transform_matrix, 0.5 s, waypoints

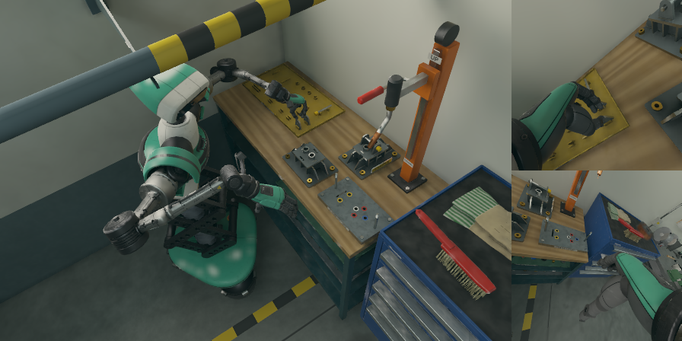R 420 -355 278, 0 0 -100, 100 0 0, 96, tips 15 -12 123, 21 106 124, 4 106 125, -13 107 122, -28 104 102. L 527 267 108, 0 -1 -100, -88 -48 0, 12, tips 16 -34 123, 23 -61 125, 6 -61 124, -10 -40 65, -22 -39 59. Base. Camera 504 -985 1217, -12 64 -76, 99 1 -15
right matrix: 0.001 1.000 0.000 0.420 1.000 -0.001 0.001 -0.355 0.001 0.000 -1.000 0.278; gripper: 0.096; thumb: 0.015 -0.012 0.123; index: 0.021 0.106 0.124; middle: 0.004 0.106 0.125; ring: -0.013 0.107 0.122; little: -0.028 0.104 0.102
left matrix: 0.480 -0.877 0.002 0.527 -0.877 -0.480 -0.006 0.267 0.006 0.002 -1.000 0.108; gripper: 0.012; thumb: 0.016 -0.034 0.123; index: 0.023 -0.061 0.125; middle: 0.006 -0.061 0.124; ring: -0.010 -0.040 0.065; little: -0.022 -0.039 0.059
base: 0.000 0.000 0.000

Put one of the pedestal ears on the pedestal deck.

left matrix: 0.487 -0.873 -0.002 0.523 -0.873 -0.487 -0.004 0.290 0.003 0.004 -1.000 0.088; gripper: 0.015; thumb: 0.015 -0.031 0.125; index: 0.023 -0.062 0.125; middle: 0.006 -0.063 0.125; ring: -0.010 -0.040 0.066; little: -0.022 -0.039 0.060
base: 0.000 0.000 -0.001
